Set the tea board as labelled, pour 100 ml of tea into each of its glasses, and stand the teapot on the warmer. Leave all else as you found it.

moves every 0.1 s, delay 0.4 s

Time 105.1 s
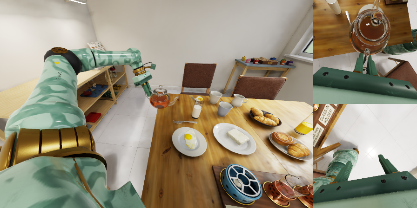C537 R615589195500600499576500435078e595536124 L491583379537590478451499413010e423527335 E548536

B495482485
B499493493
B503498490
B508497479
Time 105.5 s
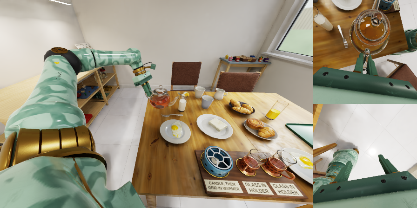C537 R614590196500600500576500435078e594536129 L491582379537591479451500413010e420527338 E548536

B514494465
B519491454
B522488445
B524487438
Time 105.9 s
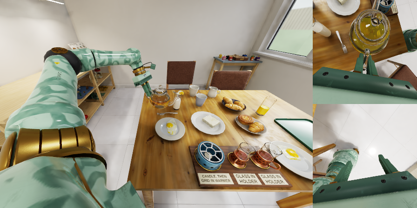C537 R615589195500600500576500435078e595536125 L491583379537590478451500413010e423527336 E548536

L500496498 B525486434
B526486432
B527486432
B525486436
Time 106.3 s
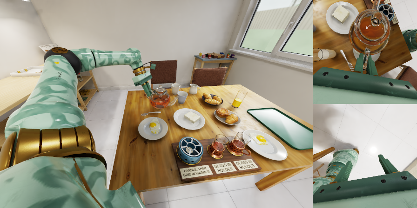C537 R614590195500600500576500435078e594536125 L491583379537590478451499413010e422527336 E548536

B523487442
L499496498500500498500 B519490451
B516492460
B511495472
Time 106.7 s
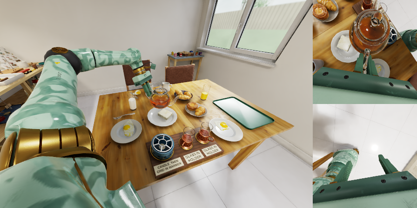C537 R614590195500600500576500435078e595536128 L491583379537590479451499413010e417527334 E548536

B506497485
hold
hold
hold
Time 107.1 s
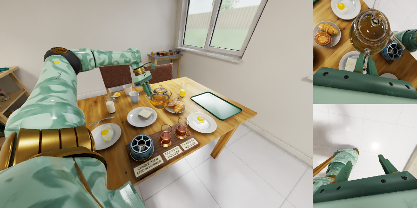C537 R614590196500600500576500435078e594536127 L491583379537591479451500413010e420527335 E548536

hold
hold
hold
hold
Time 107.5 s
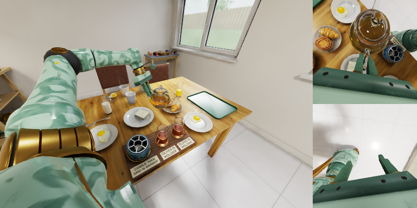C537 R614590196500600500576500435078e594536126 L491583379537591479451500413010e422527336 E548536

L499504499500500500500
L499512499501500501500
L499521498502500503500
L500525498503500504500
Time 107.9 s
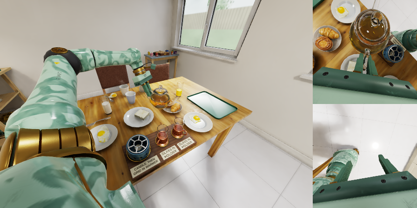C537 R614590196500600500576500435078e594536126 L491583379537591479451500413010e422527336 E548536

L499528498503501505500
L499526498502501505500
L499520498501501503500
L500512498501500501500
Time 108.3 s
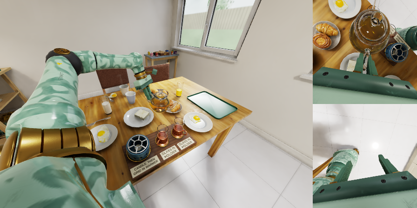C537 R614590195500600500576500435078e594536126 L491591379532593483451500413010e423528337 E548536

L499504499500500500500
L499499499
hold
hold
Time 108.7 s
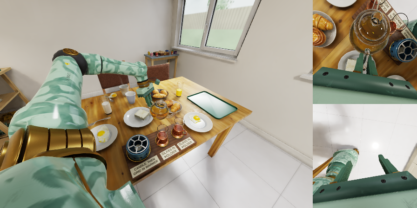C537 R614590195500600500576500435078e594536126 L491602379524596487451500413010e426528339 E548536

hold
hold
L500495498
hold
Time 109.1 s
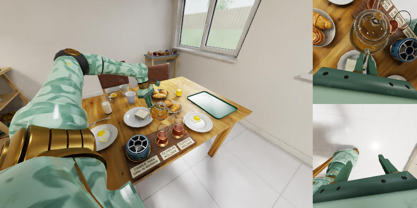C537 R614590195500600500576500435078e594536126 L491603379523597487451500413010e427528339 E548536

L500496498
hold
hold
L500494497501500501500
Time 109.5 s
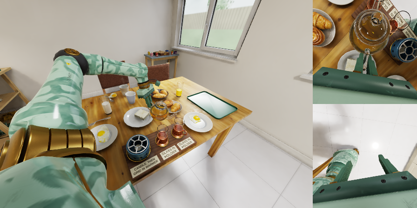C537 R614590195500600500576500435078e594536126 L491603379523597487451500413010e427528339 E548536

L500491495503500504500
L501489496503500505500
L501489497503500504500
L502488499503500504500
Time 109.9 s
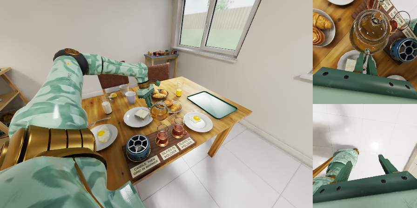C537 R614590195500600500576500435078e594536126 L490603378522597487451500413010e427528339 E548536

L502488498502500504500
L502487498502500505500
L503487498503500505500
L503486498503501505500
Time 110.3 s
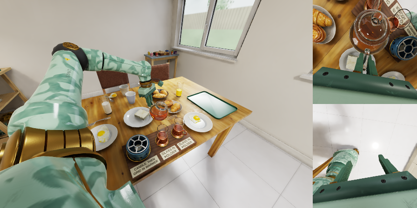C537 R614590195500600500576500435078e594536126 L491599377512599494451501413010e429522338 E548536

L503487497502501504500
L502491497501500502500
hold
hold
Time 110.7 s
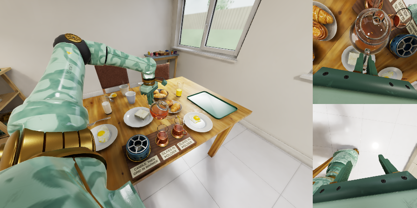C537 R614590195500600500576500435078e594536126 L492595377502600500450500413010e434517338 E548536

hold
L500497499500500499500
hold
L500496499
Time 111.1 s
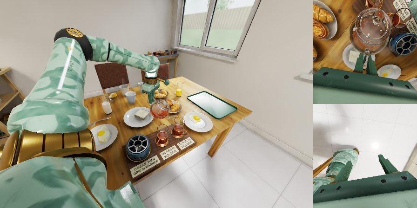C537 R614590195500600500576500435078e594536126 L492594376498600501450500413010e436515337 E548536

hold
hold
hold
hold
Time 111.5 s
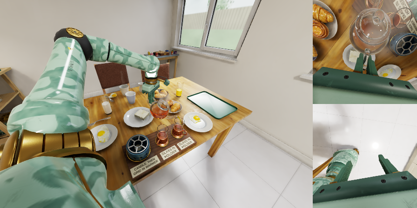C537 R614590196500600500576500435078e594536126 L492594377498600502451501413010e436515337 E548536

hold
L500497499
hold
hold
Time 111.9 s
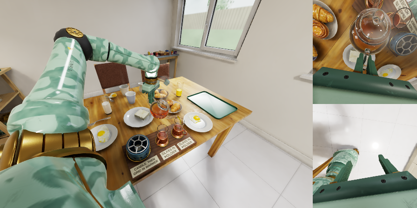C537 R614590195500600500576500435078e594536126 L492594377498600502451501413010e436515337 E548536

hold
hold
hold
hold
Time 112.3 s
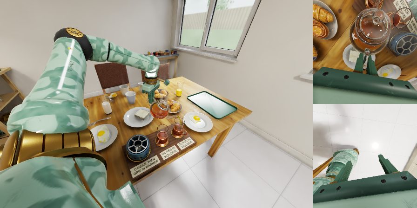C537 R614590195500600500576500435078e594536126 L492594377498600502450501413010e436515337 E548536

hold
hold
hold
hold
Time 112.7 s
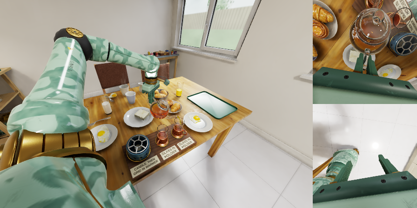C537 R614590195500600500576500435078e594536126 L492594377498600502450501413010e436515337 E548536

hold
hold
hold
hold
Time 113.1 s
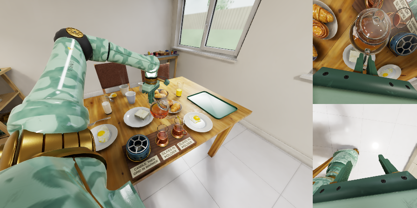C537 R614590195500600500576500435078e594536126 L492594377498600502450501413010e436515337 E548536

hold
hold
hold
hold
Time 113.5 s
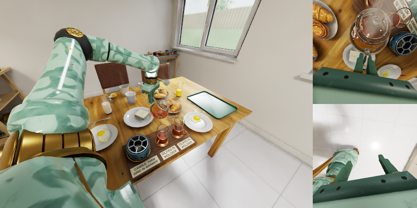C537 R614590195500600500576500435078e594536126 L492594377498600502450501413010e436515337 E548536

hold
hold
hold
hold
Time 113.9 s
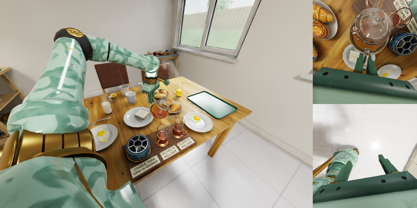C537 R614590195500600500576500435078e594536126 L492594377498600502450501413010e436515337 E548536

hold
hold
hold
hold
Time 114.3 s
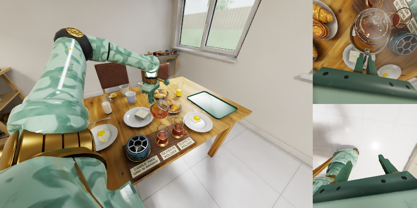C537 R614590196500600500576500435078e594536126 L492594377498600502450501413010e436515337 E548536

hold
hold
hold
L500498499
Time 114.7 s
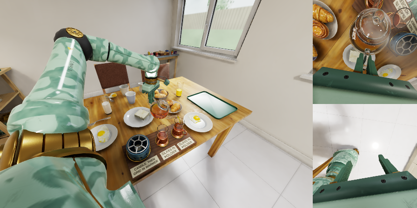C537 R614590196500600500576500435078e594536126 L492594377498600502450501413010e436515337 E548536

L499501499498500496500
L498505500496500494500
L496509501495500491500
L496511501495500490500
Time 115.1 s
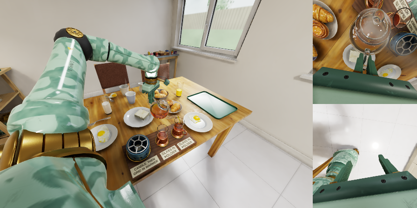C537 R614590196500600500576500435078e594536126 L492594377498600502450501413010e436515337 E548536

L497509500495500490500
L497506499495500492500
L494500496497500495500
L489493492
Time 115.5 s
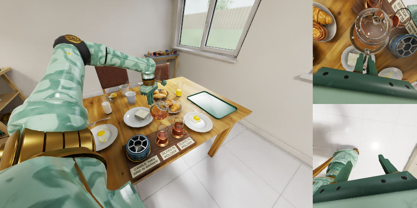C537 R614590196500600500576500435078e594536126 L491598377507600496450500413010e433519338 E548536

L481487487
L476485484
L477489485
L481494487
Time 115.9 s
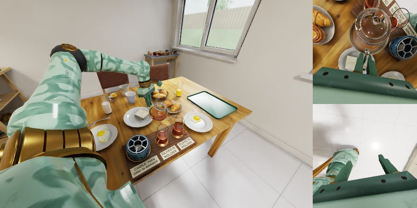C537 R614590195500600500576500435078e594536126 L489600376515599492450500413010e427525338 E548536

L485497488
L486498487
L482502486499501499500e488478486
L477506486e489472484
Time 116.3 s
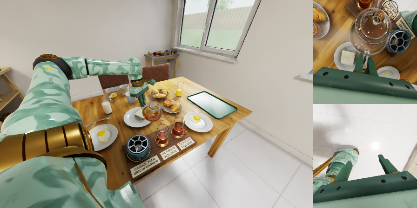C537 R615590196500600500576500435078e594536126 L479596371515599492450501413010e414531333 E548536

L479508488499500499500e491479486
L485507492
L492503496
hold
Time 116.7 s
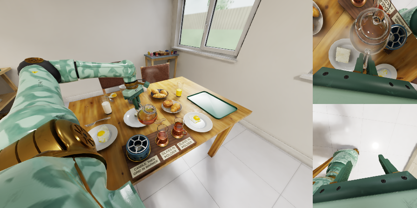C537 R614590196500600500576500435078e594536126 L471597366515599492450501413010e407533328 E548536

L500497499
hold
hold
hold
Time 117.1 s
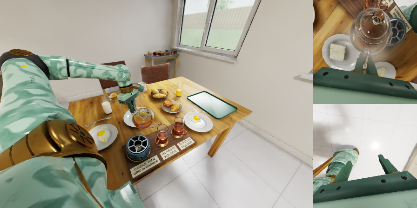C537 R614590195500600500576500435078e594536126 L466601363515599492451500413010e404527324 E548536

L500497499499500498500
hold
L500497499
hold
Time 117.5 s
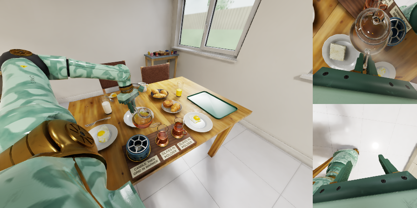C537 R614590195500600500576500435078e594536126 L466601363515599492451500413010e404526324 E548536

hold
hold
hold
hold
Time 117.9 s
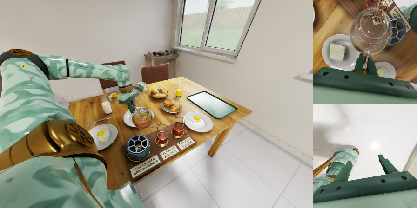C537 R614590195500600500576500435078e594536126 L466601363515598492451500413010e404526324 E548536

hold
hold
L500493502501500502500
L499489505502500505500
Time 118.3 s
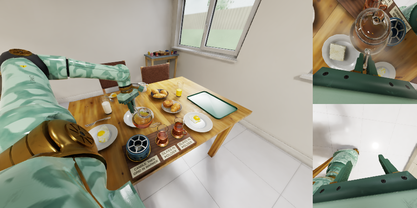C537 R614590195500600500576500435078e594536126 L466601363515598492451500413010e404526324 E548536

L500487503503500505500
L502487500503500505500
L503486498503500505500
L503487498503500505500
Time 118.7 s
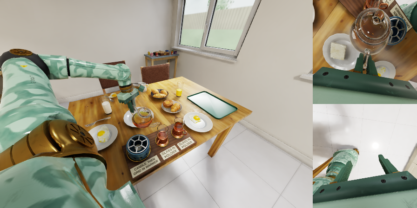C537 R614590195500600500576500435078e594536126 L466600364512599493450500413010e405526324 E548536

L504487498504500505500
L504487498504500505500
L503490498
L501495499500500500500
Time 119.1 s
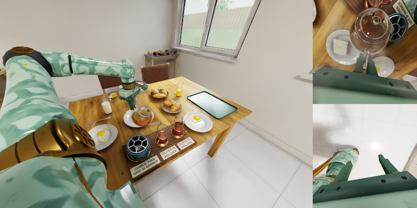C537 R614590195500600500576500435078e594536126 L466595364502600499450500413010e407525325 E548536

hold
hold
L501497499
hold
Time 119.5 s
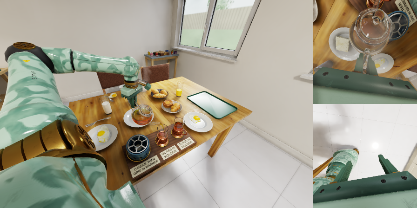C537 R614590195500600500576500435078e594536126 L467592364495600504450501413010e409523326 E548536

hold
hold
hold
hold
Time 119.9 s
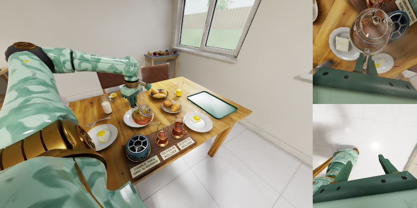C537 R614590195500600500576500435078e594536126 L467592364494600504450501413010e409523326 E548536

hold
hold
hold
hold
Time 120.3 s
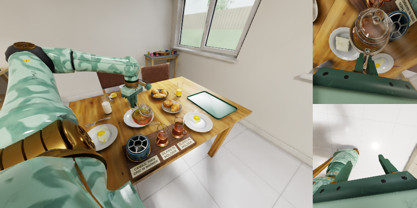C537 R614590195500600500576500435078e594536126 L467592364494600504450501413010e409523326 E548536

hold
hold
hold
hold
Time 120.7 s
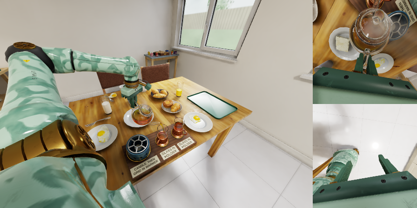C537 R614590195500600500576500435078e594536126 L467592364494600504450501413010e409523326 E548536

hold
hold
hold
hold
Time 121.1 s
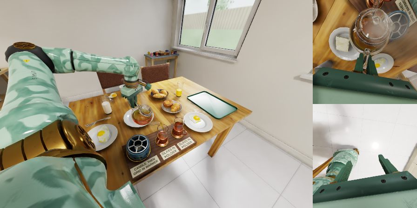C537 R614590195500600500576500435078e594536126 L467592364494600504450501413010e409523326 E548536

hold
hold
hold
hold
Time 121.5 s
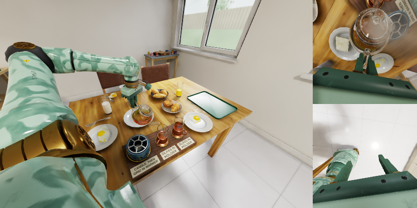C537 R614590195500600500576500435078e594536126 L467592364494600504450501413010e409523326 E548536

hold
hold
hold
hold
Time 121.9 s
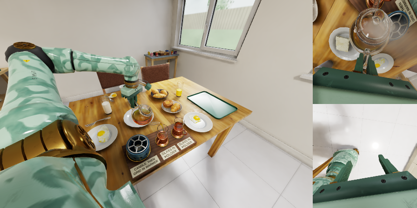C537 R614590195500600500576500435078e594536126 L467592364494600504450501413010e409523326 E548536

hold
hold
hold
hold
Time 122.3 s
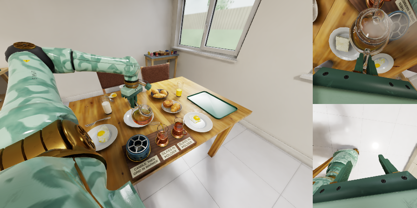C537 R614590195500600500576500435078e594536126 L467592364494600504450501413010e409523326 E548536

hold
hold
hold
hold
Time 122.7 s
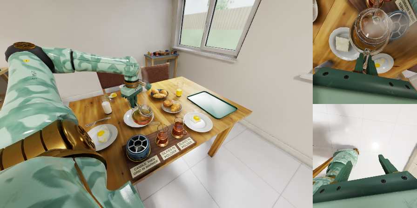C537 R614590195500600500576500435078e594536126 L467592364494600504450501413010e409523326 E548536

hold
hold
hold
hold
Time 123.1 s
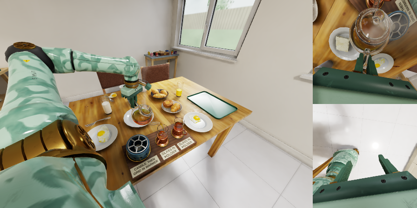C537 R614590195500600500576500435078e594536126 L467592364494600504450501413010e409523326 E548536

hold
hold
hold
hold
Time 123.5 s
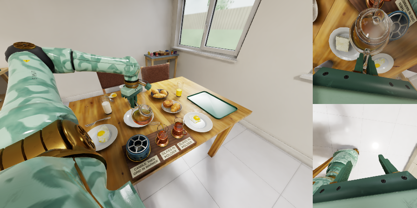C537 R614590195500600500576500435078e594536126 L467592364494600504450501413010e409523326 E548536

hold
hold
hold
hold
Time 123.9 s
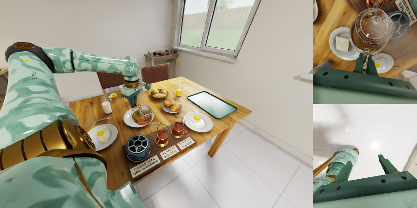C537 R614590195500600500576500435078e594536126 L467592364494600504450501413010e409523326 E548536

hold
hold
hold
hold
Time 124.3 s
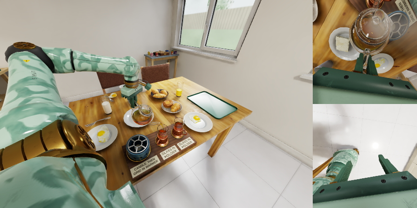C537 R614590195500600500576500435078e594536126 L467592364494600504450501413010e409523326 E548536

hold
L499500499498500498500
L498503500497500496500
L498508501496500492500
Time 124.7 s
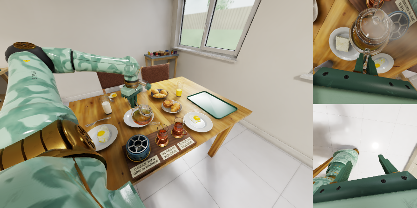C537 R614590195500600500576500435078e594536126 L467592364494600504450501413010e409523326 E548536

L497511501495500490500
L497511501494500490500
L497510500495500491500
L497507492496500492500
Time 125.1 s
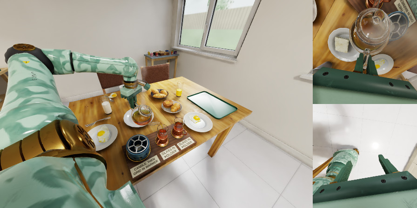C537 R614590195500600500576500435078e594536126 L467593364498600501450500413010e408524326 E548536

L497503483496500493500
L497500473495500493500
L496501466494500491500
L494502460494500489500
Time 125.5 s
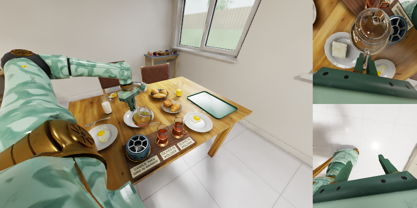C537 R614590195500600500576500435078e594536126 L465599363513599493450501413010e404526323 E548536

L493502457493500488500
L493502458493501489500
L495503464494501490500
L497506476495500493500
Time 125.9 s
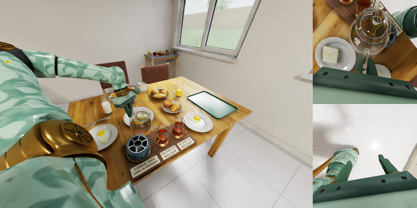C537 R614590195500600500576500435078e594536126 L464601352523597488451500413010e401521318 E548536

L498508488497500496500
L499506495
hold
hold
